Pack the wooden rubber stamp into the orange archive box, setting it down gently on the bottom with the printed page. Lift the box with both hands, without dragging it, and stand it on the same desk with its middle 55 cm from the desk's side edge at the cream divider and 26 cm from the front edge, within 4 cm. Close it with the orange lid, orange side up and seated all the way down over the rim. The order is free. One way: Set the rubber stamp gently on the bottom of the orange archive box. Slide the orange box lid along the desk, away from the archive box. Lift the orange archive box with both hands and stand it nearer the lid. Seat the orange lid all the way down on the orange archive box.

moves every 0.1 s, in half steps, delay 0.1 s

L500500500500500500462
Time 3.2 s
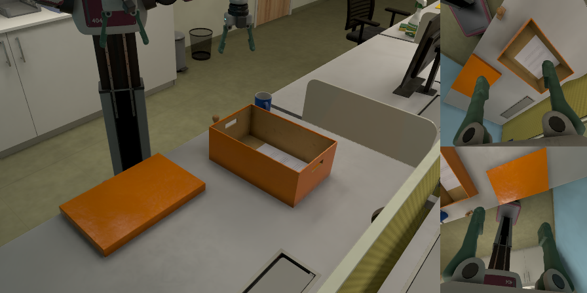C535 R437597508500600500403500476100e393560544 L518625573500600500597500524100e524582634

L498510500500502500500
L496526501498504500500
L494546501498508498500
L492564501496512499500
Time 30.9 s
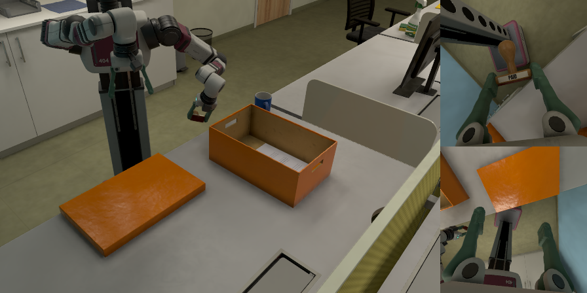C535 R437635508500600500403500476100e393598545 L482715610466589529594533508061e504670657

L517472483491534506500
L517472483491536506500
L519470482491536506500
L519470482491534506500
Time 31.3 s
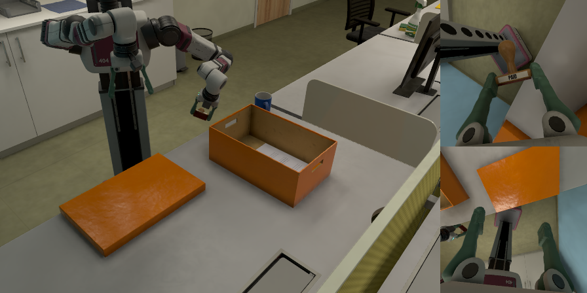C535 R437635508500600500403500476100e393598545 L486710607470590532592536484061e511664651

L517470483491534506500
L517470483489536504500
L517470483489536504500
L517470483491534504500
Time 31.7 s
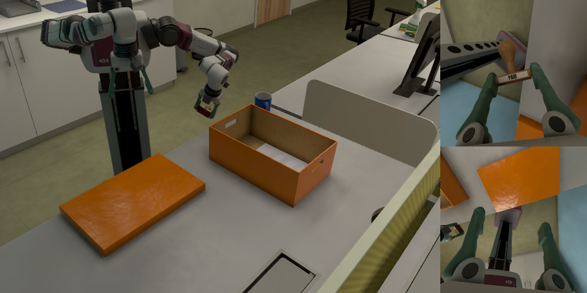C535 R437635508500600500403500476100e393598545 L490703603475592532582537457061e516657646

L517470483492534503500
L517468483492536503500
L517468483491536504500
L517468483490534502500
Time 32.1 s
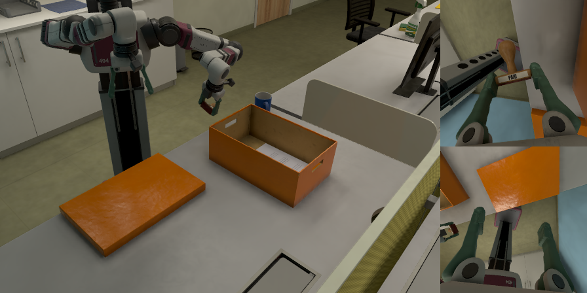C535 R437635508500600500403500476100e393598545 L494696599481593531566536434061e520650642

L517468483492534501500
L515470483492534501500
L510482490494520501500
L504494497498506500500
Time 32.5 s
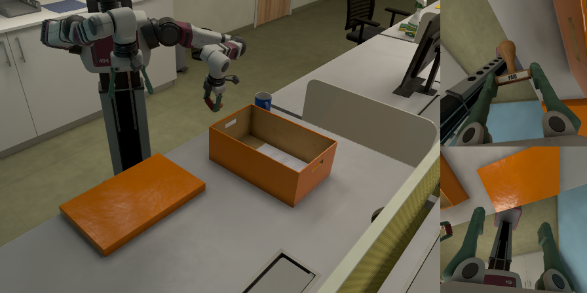C535 R437635508500600500403500476100e393598545 L497690596487595530549532419061e522645639

hold
hold
L507486493496514501500
L514472485494530499500
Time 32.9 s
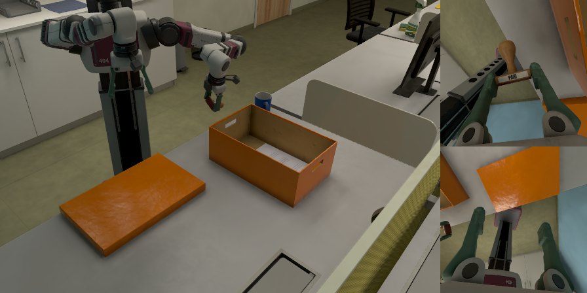C535 R437635508500600500403500476100e393598545 L498688595490595529542530415061e522643638

L517468481492536499500
L519468480492536499500
L519466482491536497500
L519466482491536497500
